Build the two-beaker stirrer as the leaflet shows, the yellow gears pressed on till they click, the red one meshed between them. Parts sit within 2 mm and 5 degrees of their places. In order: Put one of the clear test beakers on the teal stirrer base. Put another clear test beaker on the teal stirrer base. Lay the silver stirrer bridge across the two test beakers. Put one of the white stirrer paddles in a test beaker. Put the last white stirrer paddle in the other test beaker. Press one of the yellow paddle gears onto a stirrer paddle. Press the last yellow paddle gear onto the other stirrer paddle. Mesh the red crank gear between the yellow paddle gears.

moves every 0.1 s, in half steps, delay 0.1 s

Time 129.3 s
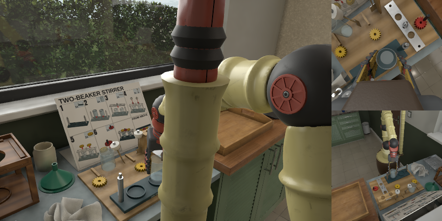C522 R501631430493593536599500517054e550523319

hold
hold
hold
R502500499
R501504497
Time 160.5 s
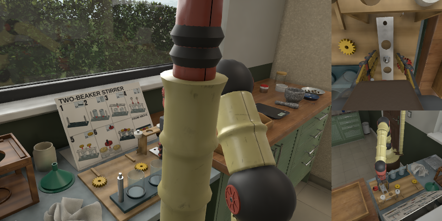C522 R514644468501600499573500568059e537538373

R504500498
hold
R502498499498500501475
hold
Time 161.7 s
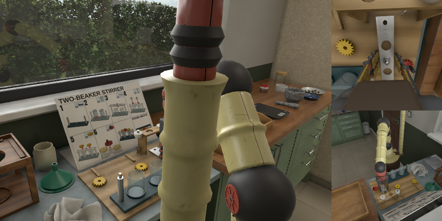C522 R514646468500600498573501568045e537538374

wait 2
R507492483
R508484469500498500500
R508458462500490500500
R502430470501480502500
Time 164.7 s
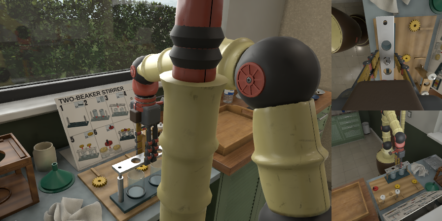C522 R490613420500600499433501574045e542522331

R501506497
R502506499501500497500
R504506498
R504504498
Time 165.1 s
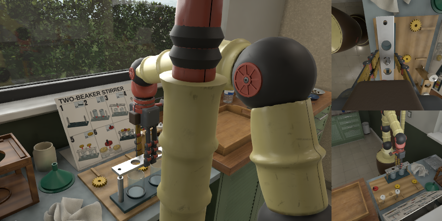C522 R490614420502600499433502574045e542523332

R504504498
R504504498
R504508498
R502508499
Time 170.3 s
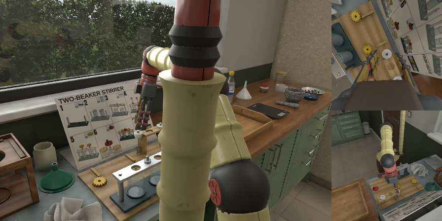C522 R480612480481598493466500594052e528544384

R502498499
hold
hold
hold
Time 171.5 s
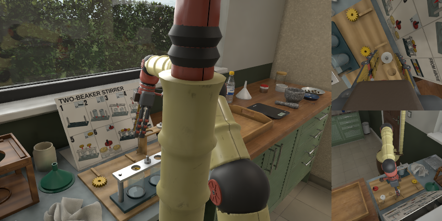C522 R479621479480598492466501594052e527545385

hold
R502498499500500500475
hold
hold
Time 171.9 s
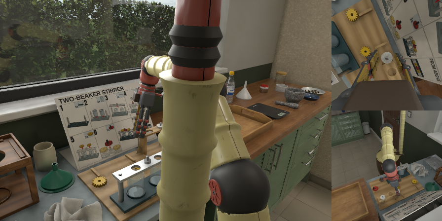C522 R479622479481598492466500594052e527545385

hold
hold
hold
hold
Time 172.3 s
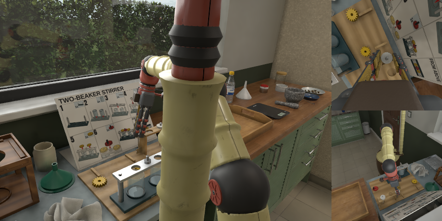C522 R479621479481598492466500594037e527545385

hold
hold
hold
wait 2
R496482493
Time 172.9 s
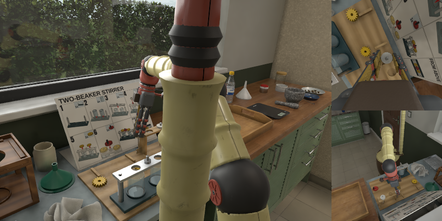C522 R479621479481598492466501594036e527546385

R492468484
R490454467501502502500
R497450450501506502500
R504442430500512500500
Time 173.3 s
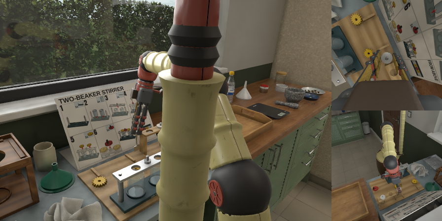C522 R477616475480598493467500594036e527543382

R510438418500514500500
R512438410497518499500
R515442407497520499500
R515446407497524499500
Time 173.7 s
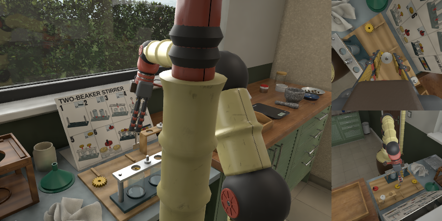C522 R478604458479598496478500598036e531532365

R515446407498530501500
R513450408498534501500
R513456408498536501500
R513464408496536502500
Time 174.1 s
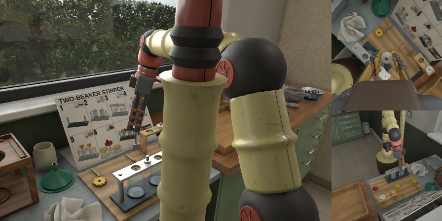C522 R480594439478598501500499600036e538524345

R513468408496536502500
R514476414496530502500
R512484424499524503500
R508498446498516501500
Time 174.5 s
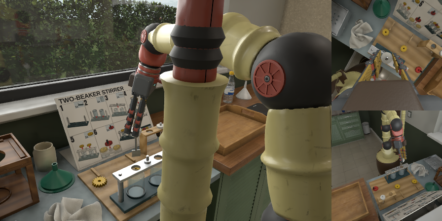C522 R482589420478597505524500597036e546521326

R506508468498510501500
R504510487
hold
hold
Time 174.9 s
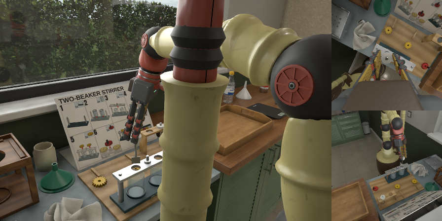C522 R483590414478597506530501595036e550520319

hold
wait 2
R502500499500498500500
R503504496498492501500
R503508496498488501500
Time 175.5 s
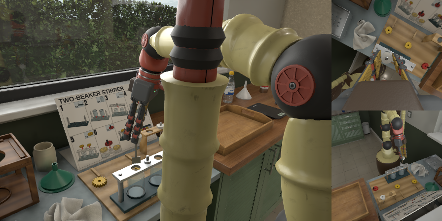C522 R483590414478597506530501595036e550520319

R503508496498486501500
R503508496
R504508498
R504508498
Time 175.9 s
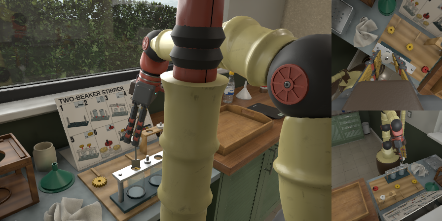C522 R483593414477597503522502598036e549521320

R504508498
R502504499
R502500499
hold
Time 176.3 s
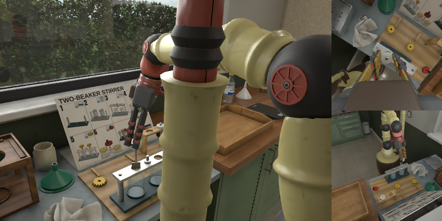C522 R483595414477597503522502598036e549521320

hold
R504518498
R504540498
R504558498496500502500
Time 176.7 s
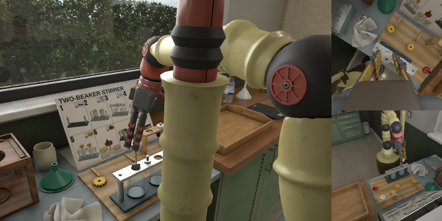C522 R483598414477597503522502598036e549521320

R504562500492500502500
R504558500488500504500
R503544501490500503500
R504522500494500501500
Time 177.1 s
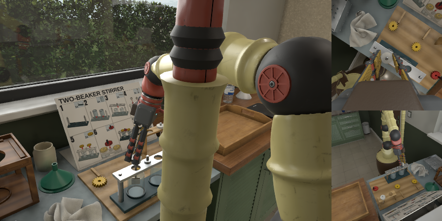C522 R483610414475597497522509597036e547522324

R504506498
hold
hold
hold
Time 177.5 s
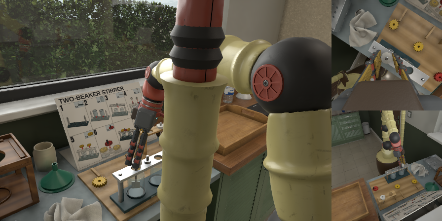C522 R483613414475597495522510597036e546522326

hold
R502498499
R502502499501500502500
R502504499
R502504499
R502504499
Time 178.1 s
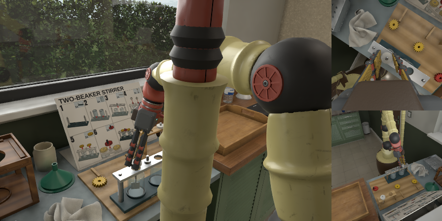C522 R483614414475597496522510597036e546522326

R502506499502500499500
R503506496504500500500
R502506495506500499500
R503504496
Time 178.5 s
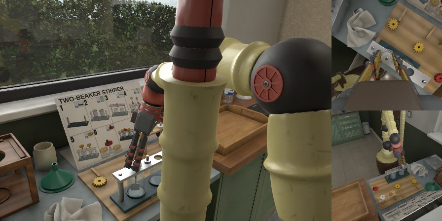C522 R483616414475597497522508597036e546522326

hold
hold
hold
R502498499501500502510
hold
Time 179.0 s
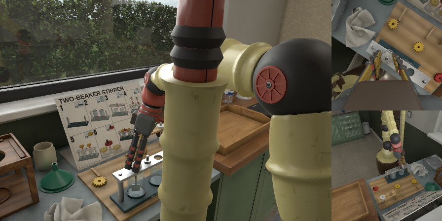C522 R483616414475597499522507597036e547522325

hold
hold
hold
hold
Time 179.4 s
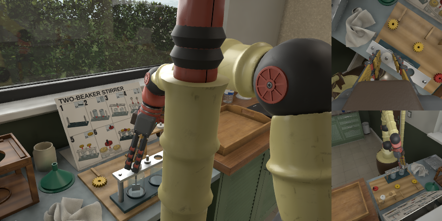C522 R483616414475597499522507597043e547522325

hold
hold
R504480500
R505464506502502499504
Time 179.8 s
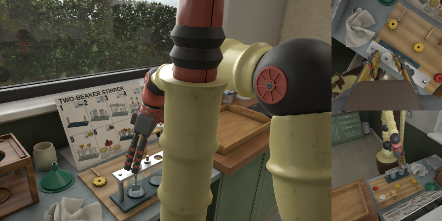C522 R483616414475597499522507597046e547522325

R511456530508506498500
R518462556512508496500
R524464585518512495500
R526470599520516494500
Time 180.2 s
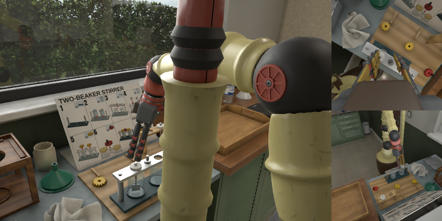C522 R485608423477597506526501597048e547522325

R530476606521520496500
R531482608519522497500
R532490610517524498500
R530498610513526500500
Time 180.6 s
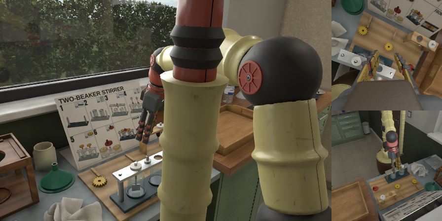C522 R491604445482596521539488591051e544522333

R528506611508526503500
R528508611502524504500
R529508609496520505500
R529506604490518503500
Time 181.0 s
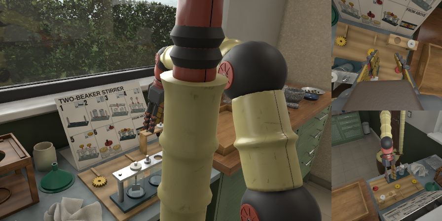C522 R497606468485595526554486583051e540526348

R527504596488514502500
R526502590486510503500
R523504578488508502500
R519508567489508501500
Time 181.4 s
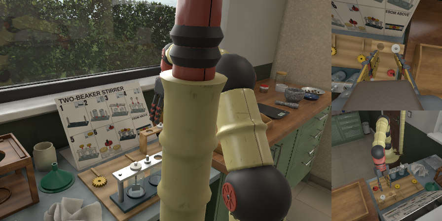C522 R502607489485597517562496578051e537535371

R511514546492506502500
R505516527
R501510511500500500500
hold
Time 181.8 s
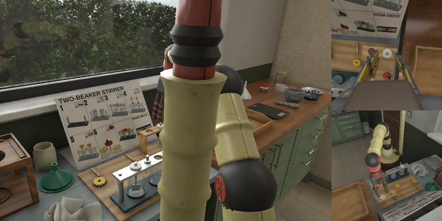C522 R504611498485598512564501576051e536543385

R502496499500500500500
R502498499
hold
hold
